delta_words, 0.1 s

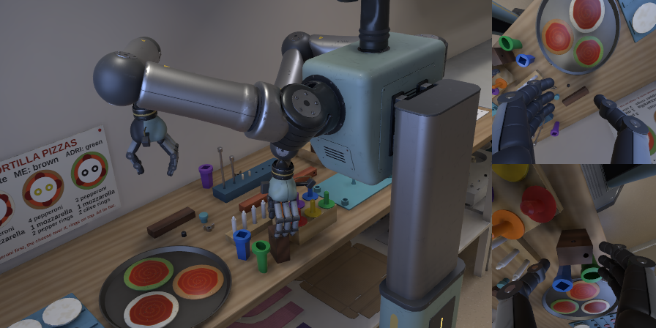R 26 835 1212, -12 99 -4, 33 0 -95, 77, tips 0 -48 145, 23 46 146, 0 46 147, -23 47 147. L -287 640 1218, 1 100 1, -100 1 -2, 62, tips 0 41 144, 23 -39 146, 0 -39 147, -23 -39 147. Base. Camera 949, -4 47 88, 100 8 0

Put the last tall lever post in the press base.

R down 15 near 1 tipnear 1 open 1t500500500i500500500m500500500r500500500 L right 0 open 1t500500500i500500500m500500500r500500500 B500500500
